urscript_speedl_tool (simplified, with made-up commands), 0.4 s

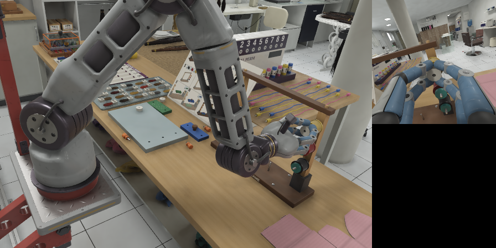R 351 396 680, 81 3 58, 56 23 -79, 0, tips 19 -9 146, 18 8 146, -18 9 146, -18 -7 146. Base. Camera 648, 4 51 86, 100 -8 0

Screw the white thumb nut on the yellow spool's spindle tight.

speedl(in_tool([-0.002, 0.001, 0.000, 0.01, 0.00, 1.87]), a=5)
rq_move(253)
set_thumb([0.000, 0.000, 0.000])
set_index([0.000, 0.000, 0.000])
set_middle([0.000, 0.000, 0.000])
set_ring([0.000, 0.000, 0.000])
set_base([0.000, 0.000, 0.000])
